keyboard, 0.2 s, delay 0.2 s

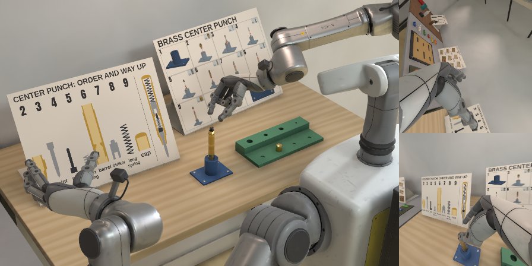R 41 884 1491, -55 72 -43, -62 -1 78, 12, tips 15 30 134, 16 71 136, 6 47 79, -11 44 71. L -266 710 1020, -22 -7 97, 97 -13 21, 104, tips 9 10 133, 25 -112 135, 6 -113 135, -11 -113 131. Base. Camera 1072, 0 54 84, 100 1 0

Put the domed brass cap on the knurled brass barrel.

R> z18 thumb -3 -16 2 index 1 19 2 middle -1 5 24
